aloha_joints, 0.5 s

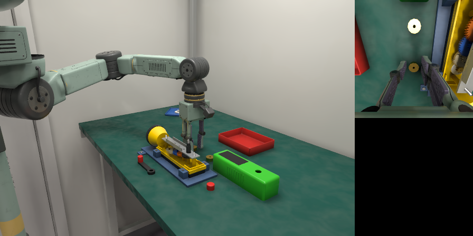R joints -20 97 87 110 83 90 18, 610 -272 25, 0 0 -100, -95 30 0, 36. Torso joints 600. Base. Camera -29 -739 376, 73 61 -31, 64 -77 -2
[-0.349, 1.691, 1.520, 1.914, 1.444, 1.574, 0.309, 0.30, 0.600, 0.000, 0.000, 0.000]

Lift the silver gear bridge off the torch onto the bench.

[-0.342, 1.729, 1.440, 1.925, 1.379, 1.635, 0.280, 0.32, 0.601, 0.000, 0.000, 0.000]
